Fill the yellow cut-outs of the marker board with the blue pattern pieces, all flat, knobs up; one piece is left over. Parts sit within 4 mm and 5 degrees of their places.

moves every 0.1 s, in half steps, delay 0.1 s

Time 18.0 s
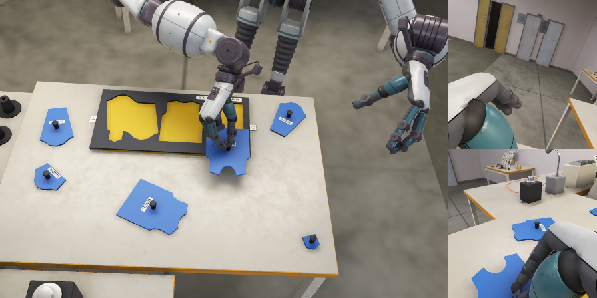C554 R516750446534584458422500437001t521542653i524573655m509555579e425701557 L601690414433567467463509593119t521513652i530370654m506370654e670731536

R476514596e459506566
R481522576e470506555
R488522547
R494518522503500501500
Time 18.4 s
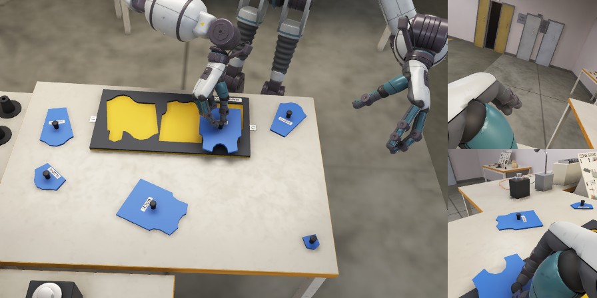C554 R511753465534584458422500437001t521542653i524573655m509555579e418703569 L601690414433567467463509593119t521513652i530370654m506370654e670731536

R498512505
hold
hold
hold
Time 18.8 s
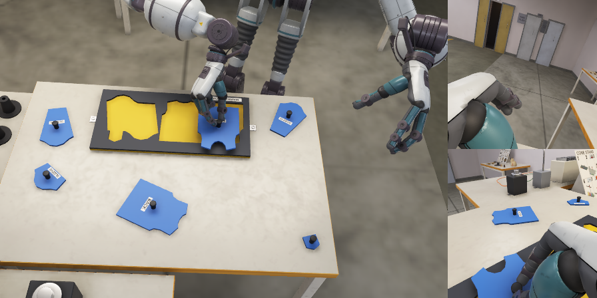C554 R511755466534585459422501437001t521542653i524573655m509555579e418703570 L601690414433567467463509592119t521513652i530370654m506370654e670731536

R504500509
R507500516498502501500
R511502519
R512500517496500502500
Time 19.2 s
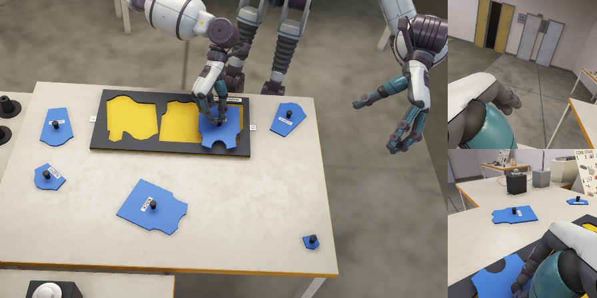C554 R512755468533585458422500438001t521542653i524573655m509555579e418705571 L601690414433567467463509592119t521513652i530370654m506370654e670731536

R510502518
R510502518497502503500e503504501
R510502518
R511500515
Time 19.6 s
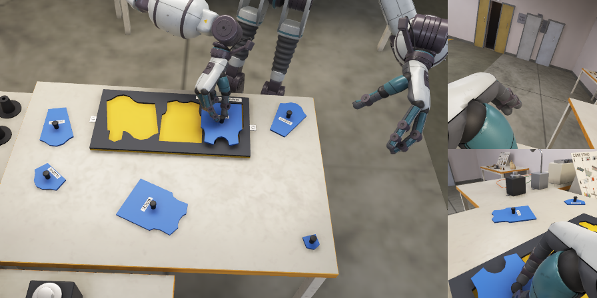C554 R514755472532584456421497438001t521542653i524573655m509555579e419706571 L601690414433567467463509592119t521513652i530370654m506370654e669731536

R507508512
R502510505
R503510501
R503506501
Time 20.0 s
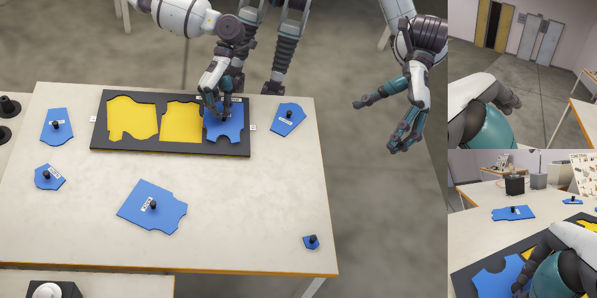C554 R515757474531584456421497438001t521542653i524573655m509555579e420707572 L601690414433567467463509592119t521513652i530370654m506370654e669731536

R503504503499500498500
R502504504
R499504503501500497500
R496504502
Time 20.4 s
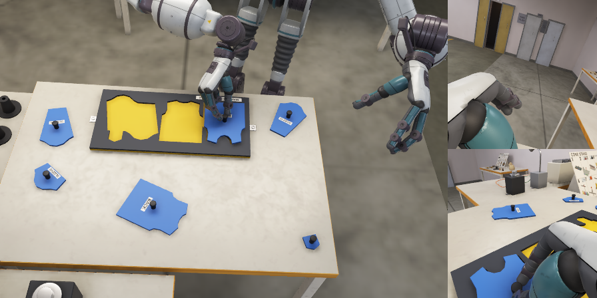C554 R516757474532584456421498438001t521542653i524573655m509555579e420708573 L601690414433567467463509592119t521513652i530370654m506370654e669731536

R497506499504500498500
R499508498
R499508498504500500500
R498508496504500500500
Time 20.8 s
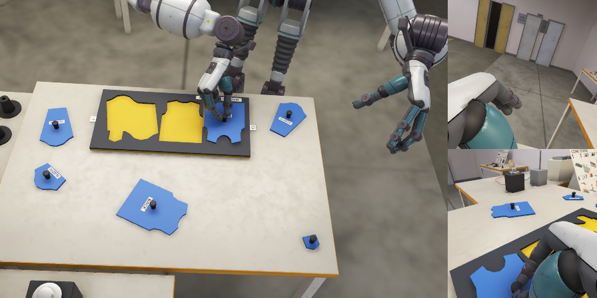C554 R515758474533584457421500438001t522542653i524573655m509555579e420708573 L601690414433567467463509592119t521513652i530370654m506370654e669731536

R500508496
hold
hold
R501498497e499494492
R501488497
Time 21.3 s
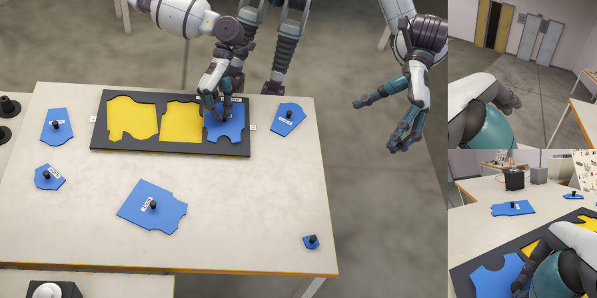C554 R515758474533585459421501438001t522542653i524573655m509555579e420707572 L601690414433567467463509592119t521513652i530370654m506370654e669731536

R500482496
R499478498
hold
R501494502
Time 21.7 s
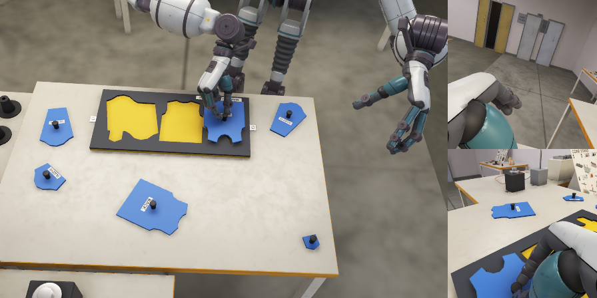C554 R515755474533585459421501438001t521542653i524573655m509555579e419706571 L601690414433567467463509592119t521513652i530370654m506370654e670731535

R500498500
hold
hold
R499504503497502497500t502508498m500501499
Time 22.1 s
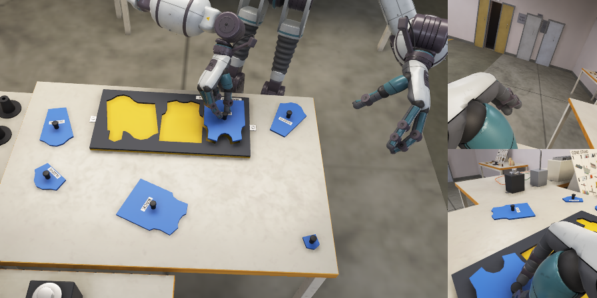C554 R515754474533585459421501438001t521542653i524573655m509555579e419706571 L601690414433567467463509592119t521513652i530370654m506370654e670731536

R496506506491506495500
R496510506
R498512501
R498510501
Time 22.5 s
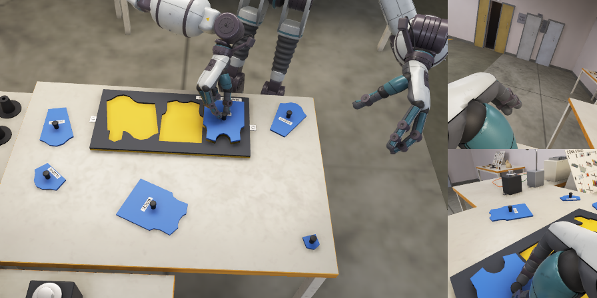C554 R515756474534583455420500440002t521542653i524573655m509556578e419708574 L601690414433567467463509592119t521513652i530370654m506370654e670731536

R496508502e496496502
R497504503499500503500
R500502504500500504500
R502504504
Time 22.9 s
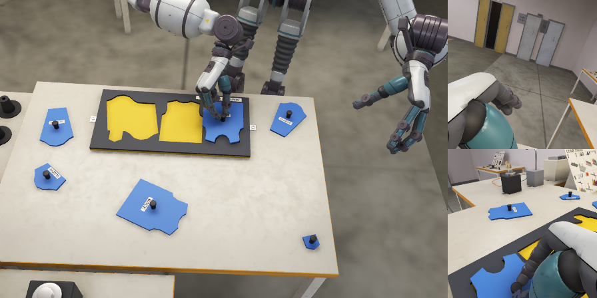C554 R514757475533583455420499440002t522542653i524573655m509556578e419708574 L601690414433567467463509592119t521513652i530370654m506370654e670731536

R503504501503500501500
R502504499504500500500
R501504497504500500500
R499504498504500500500
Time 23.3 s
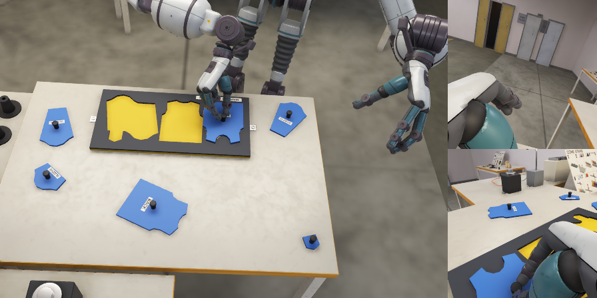C554 R514758475532584456420499440002t522542653i524573655m509556578e420708573 L601690414433567467463509592119t521513652i530370654m506370654e669731536

R499502498504500500500
R499500498
hold
hold
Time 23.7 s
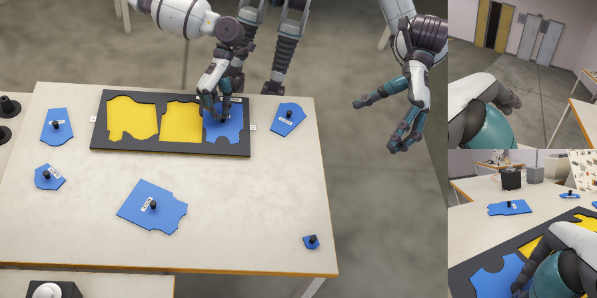C554 R514759474532585458420501440002t522542653i524573655m509556578e420708572 L601690414433567467463509592119t521513652i530370654m506370654e669731536

R500502500t502506499i501494498
Rt500502500i500498500
Rt500499500i500501500
hold
Ri500501500
R500500500t500499500i500501500
R501496502t500497500i499503500
R498492505t500492499i499508499m500498503
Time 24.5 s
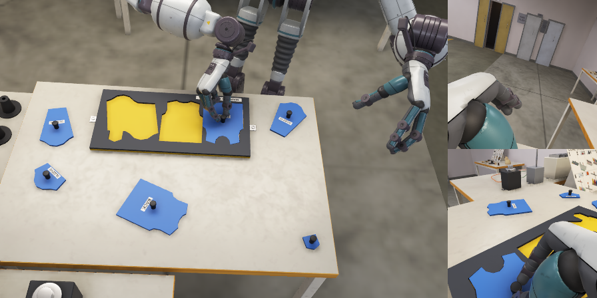C554 R514759475532585458420501440005t521540653i524575655m509556578e420708572 L601690414433567467463509592119t521513652i530370654m506370654e669731536

R489482516t500491500i499510500m500499505
R483472525t500494500i499507500m500499510e477480517
R478466534e472476521
R480468533m500500504e475480522
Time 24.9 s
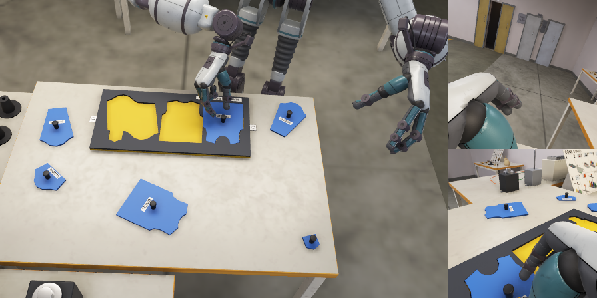C554 R511753479532585458420500440017t521532653i523585655m509554587e416705576 L601690414433567467463509592119t521513652i530370654m506370654e669731536

R487480521m500500503
Rm500500503
hold
Rm500500503
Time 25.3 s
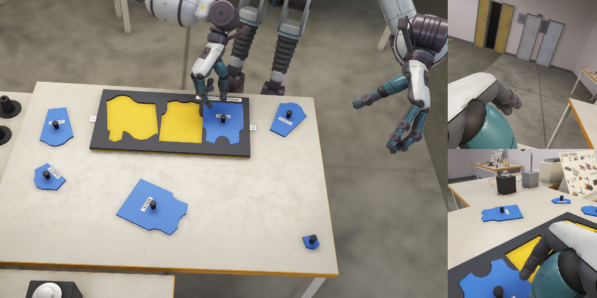C554 R510751482532585458420501440017t521532653i523585655m509554591e414703578 L601690414433567467463509592119t521513652i530370654m506370654e670731536

R502498499
R513492501
R532484503503498501500
R563474503e538514446
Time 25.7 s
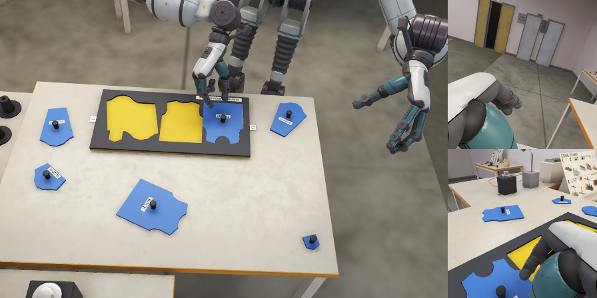C554 R512749482532585459420501440017t521532653i523585655m509554593e416704575 L601690414434567467463509592119t521513652i530370654m506370654e669731536

R592470501503496503500e558522424
R611478504504496505500e579530417
R615488504e591536419
R615498504503496503500e596536425
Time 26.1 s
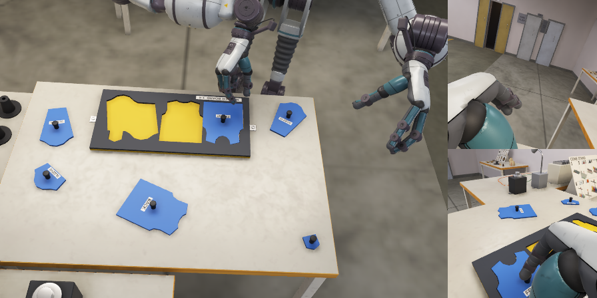C554 R533744483531587461421500438017t521532653i523585655m509554593e431710559 L601690414434567467463509592119t521513652i530370654m506370654e669731536

R616510506503496503500e599538432
R611522504502496504500e600534445
R602538503503496503500e592534460
R576538504e568526477
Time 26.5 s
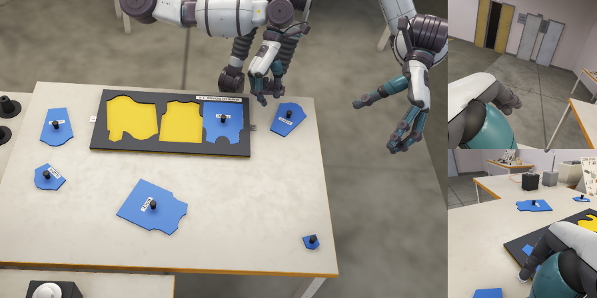C554 R557749484530588464423500436017t521532653i523585655m509554593e451718547 L601690414434567467463509592119t521513652i530370654m506370654e670731536

R546528501501498502500
R521514502
hold
hold
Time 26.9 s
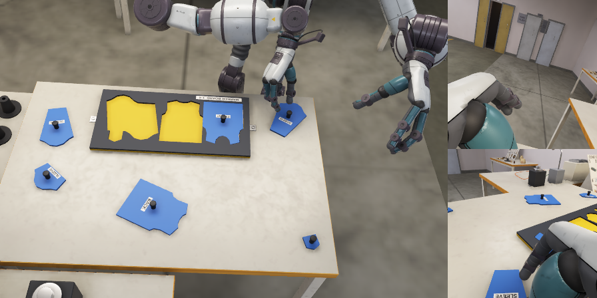C554 R563753485529589465424499436017t521532653i523585655m509554593e457720546 L601690414434567467463509592119t521513652i530370654m506370654e669731536

hold
R512518497
R524534494502498499500t500502500i500497500
R526540491t500501500i500498500e521512497
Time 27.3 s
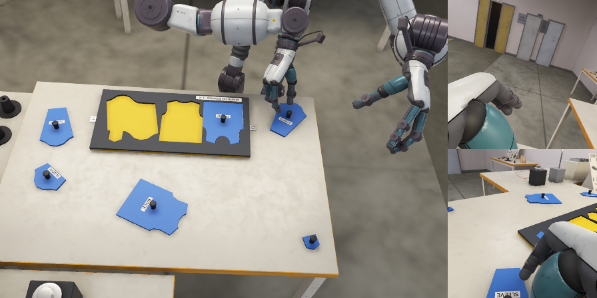C554 R565756484530589465424500435017t521532653i523584655m509554593e459722546 L601690414434567467463509592119t521513652i530370654m506370654e669731536

R520530487t501504499i501494499m500501499e517506495
R510520489t500501500i500497500m500501500e512504497
R506510493t500504500i501495500e506502499
Rt500506500i501496500
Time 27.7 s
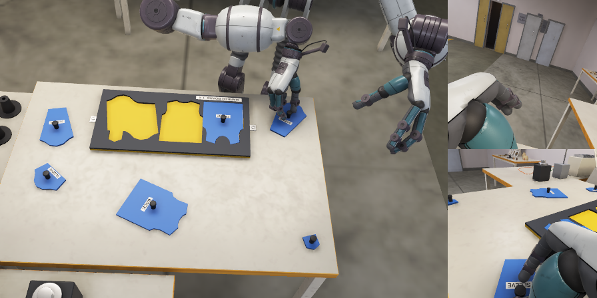C554 R568761482530589466424500435012t522534653i523579655m509555592e462722545 L601690414433567467463509592119t521513652i530370654m506370654e670731536

Rt500509500i501494500
Rt500504500i500495500
Rt500500501i500495500
Rt500501500i500497499
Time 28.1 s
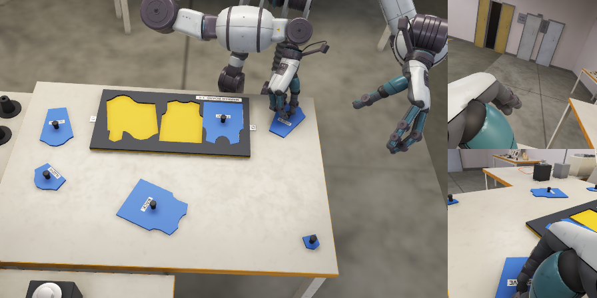C554 R568761482530589466424500435005t521539653i524575656m509555592e462722545 L601690414433567467463509592119t521513652i530370654m506370654e669731536

Rt500506498i501494498m500500497
Rt501508497m500499496
Rt500510498i501492498
Rt501509498m500500496
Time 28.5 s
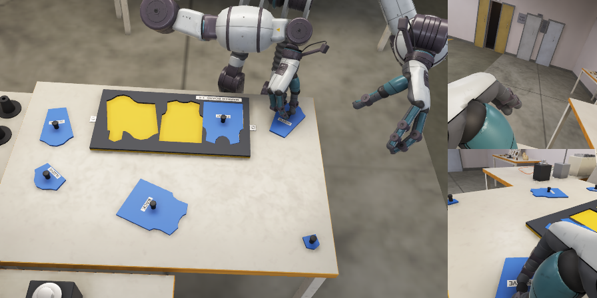C554 R568761482530589466424500435003t521540653i524574655m509554589e462723545 L601690414433567467463509592119t521513652i530370654m506370654e669731536

Rm500500496
Rt501508498m500500496
R500498500m500500496
R498482501
